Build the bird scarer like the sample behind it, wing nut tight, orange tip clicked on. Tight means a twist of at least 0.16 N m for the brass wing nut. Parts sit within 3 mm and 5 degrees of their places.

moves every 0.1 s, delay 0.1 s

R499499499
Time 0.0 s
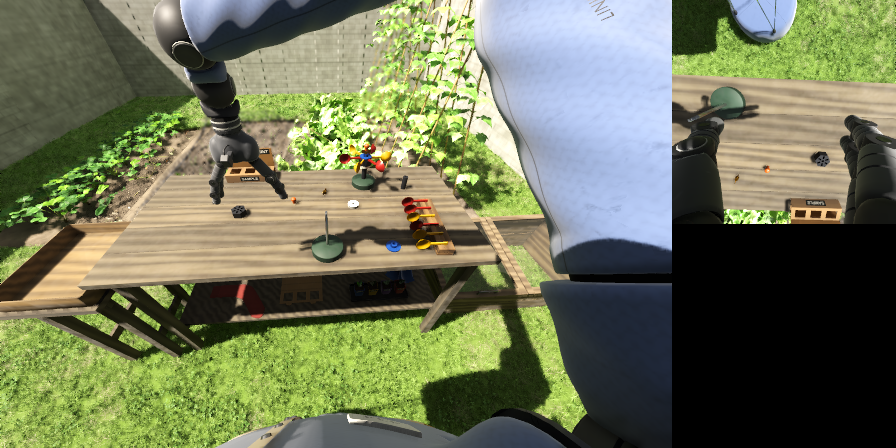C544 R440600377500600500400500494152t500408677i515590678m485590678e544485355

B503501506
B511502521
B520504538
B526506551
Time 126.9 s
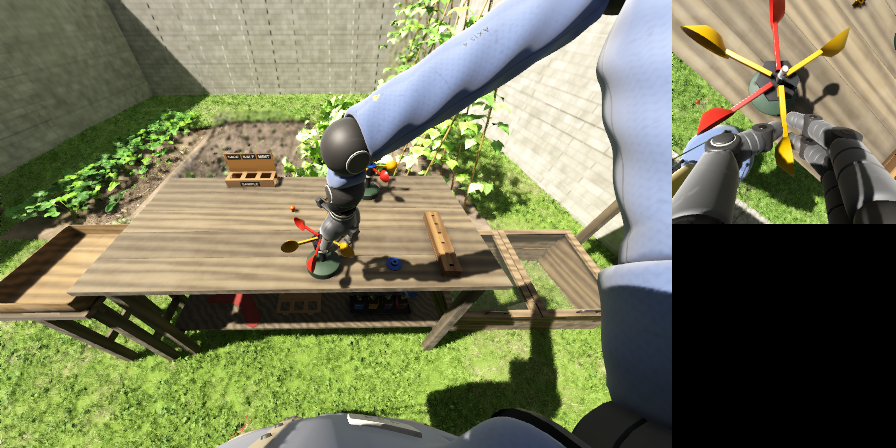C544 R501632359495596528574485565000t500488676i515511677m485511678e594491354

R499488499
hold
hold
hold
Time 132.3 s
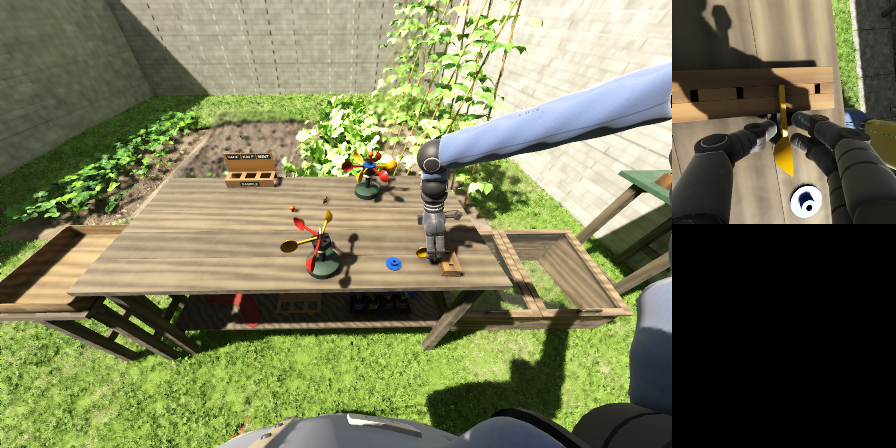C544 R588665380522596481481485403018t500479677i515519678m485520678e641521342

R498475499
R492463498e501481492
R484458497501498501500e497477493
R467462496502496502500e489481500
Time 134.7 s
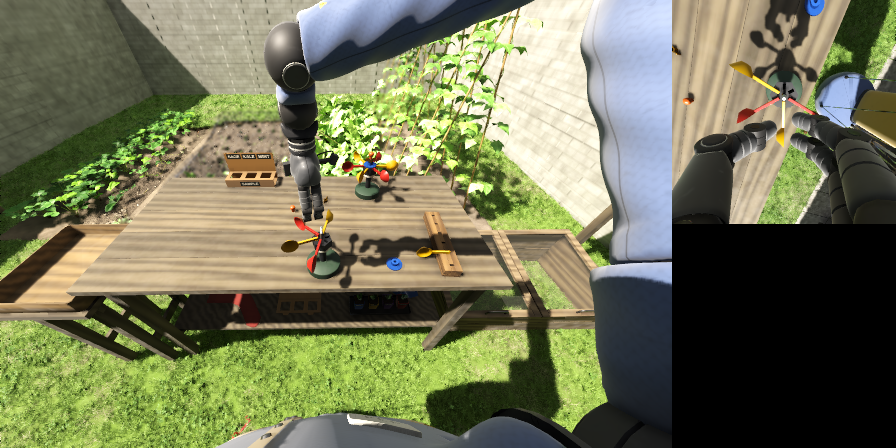C544 R482608369501600500530500404018t500479677i515519678m485520678e584485354

hold
hold
Rt500490504i500510504m500510503
Rt500472507i500533507m500532506
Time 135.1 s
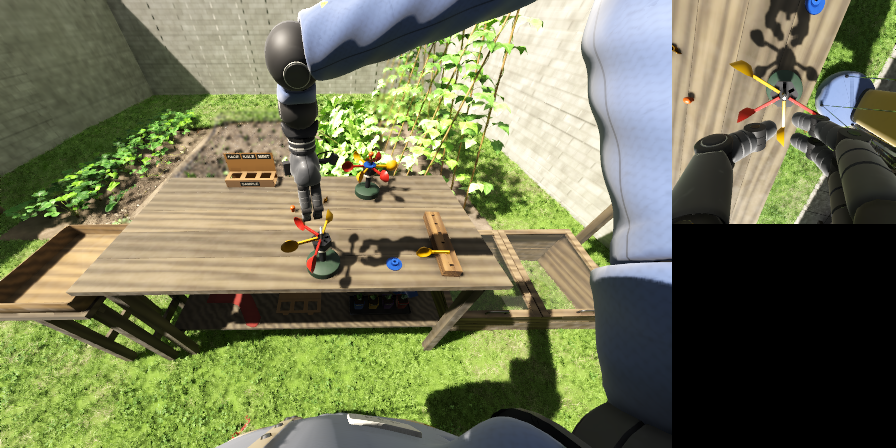C544 R481608369500600500530500404018t500479677i515519678m485520678e584486353

Rt500445504i500553504m500555503
Rt500441496i500554497m500557497
Rt500457493i500540494m500541494
Rt500480494i500522494
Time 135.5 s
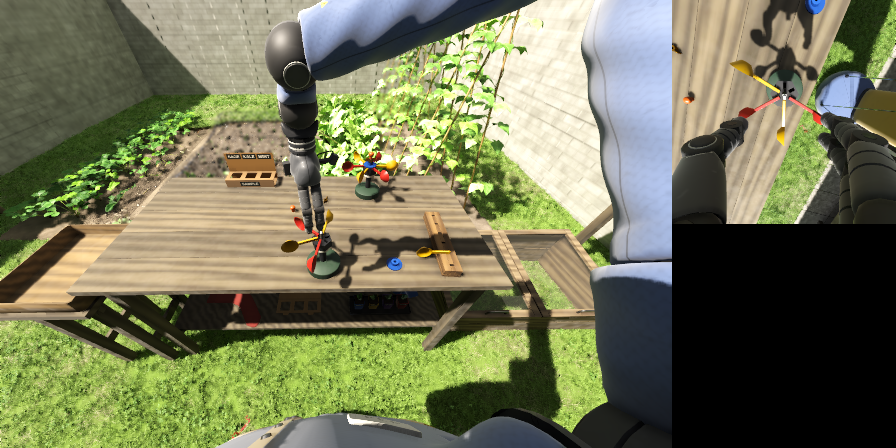C544 R482608369500600500530500404119t500428683i515568684m485570683e584486354

Rt500493497
Rt500498499m500502499
hold
B497501506
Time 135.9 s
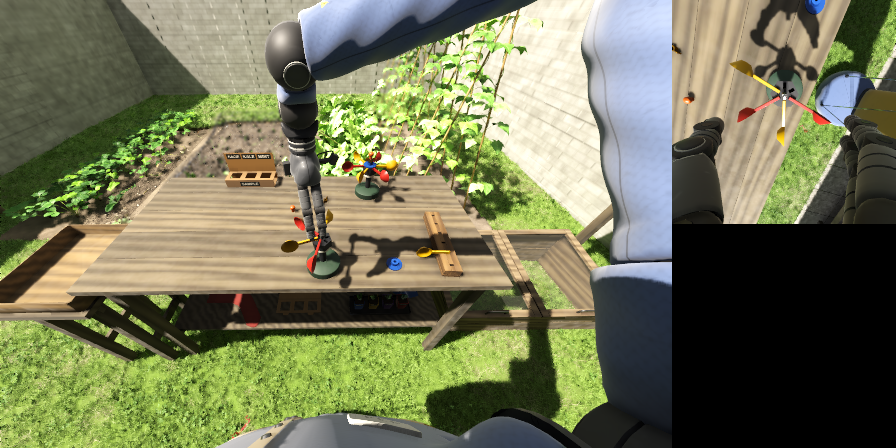C544 R482608369500600500530500404152t500408677i515590678m485590679e584486354

B493503517
B489505529
B484506541
B479508551
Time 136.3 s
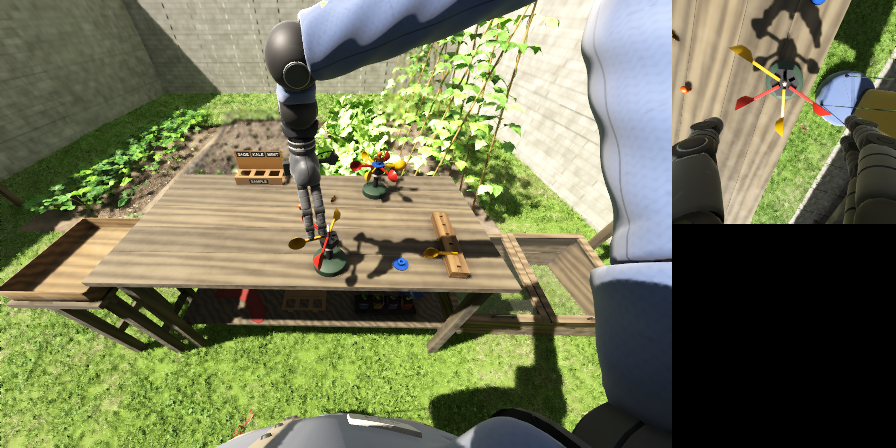C544 R481608369500600500530500404152t500407676i515590678m485591678e583486353

B476509560
B474510567
B471511573
B469511576
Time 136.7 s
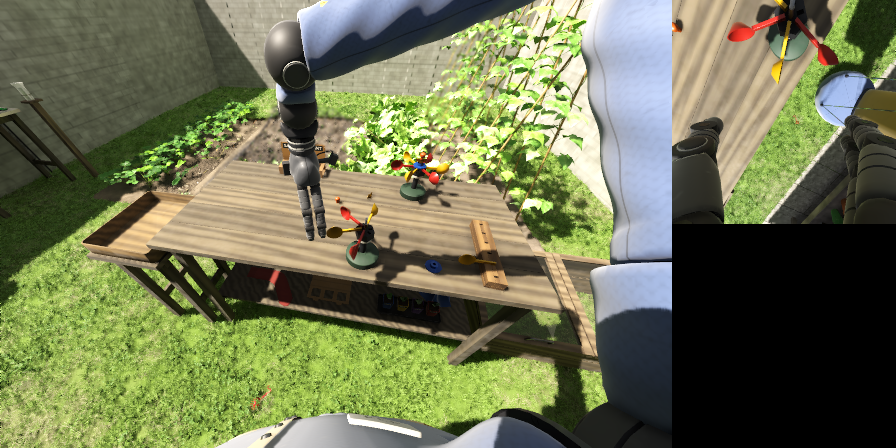C544 R481608369500600500530500404152t500407676i515590678m485591678e584486353

B469511578
B469512577
B470512574
B472510569
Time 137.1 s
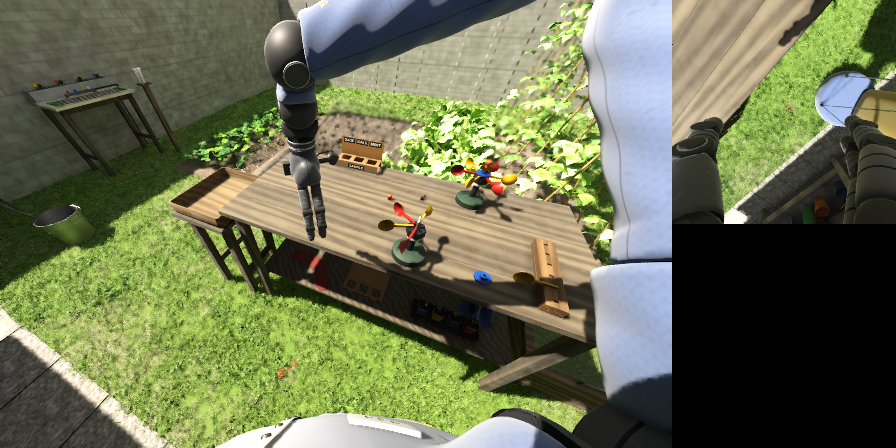C544 R482608369500600500530500404152t500407676i515590678m485591678e584486353

B475509563
B479508554
B482507545
B486506534
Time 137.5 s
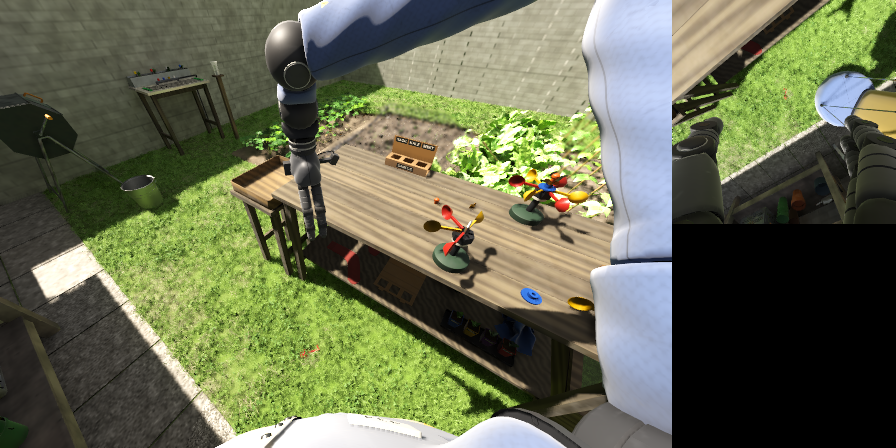C544 R482608369500600500530500404152t500407676i515590678m485591678e585486354

B491504522
B497502510
hold
hold
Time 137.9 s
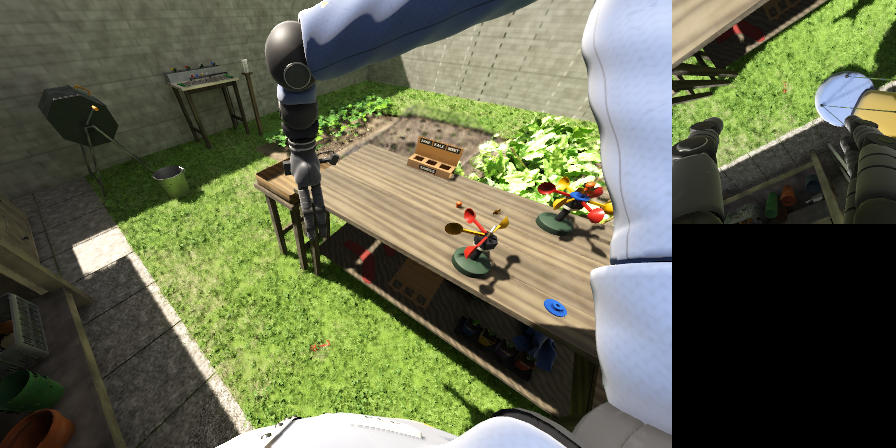C544 R482608369500600500530500404152t500407677i515590678m485591678e585486354

hold
hold
hold
hold
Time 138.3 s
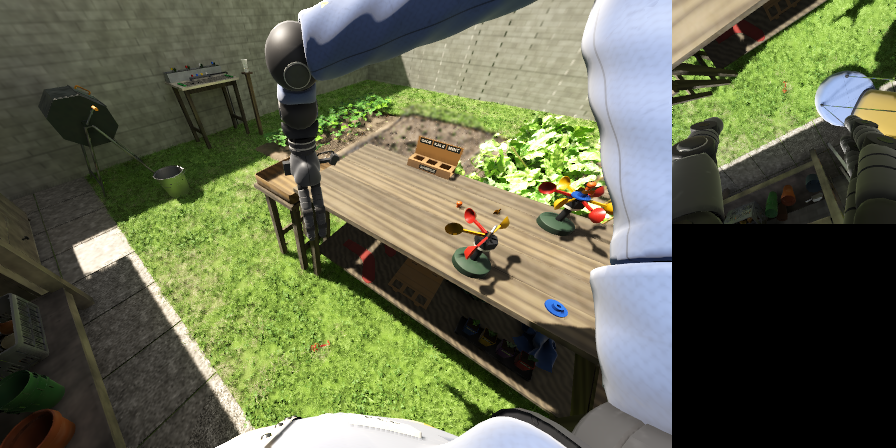C544 R482608369500600500530500404152t500407677i515590678m485591678e584486353

hold
R493519499t500504500i500496500m500497500
R487541498t500512500i500488500m500488500
R483555497t500512500i500488500e477534523
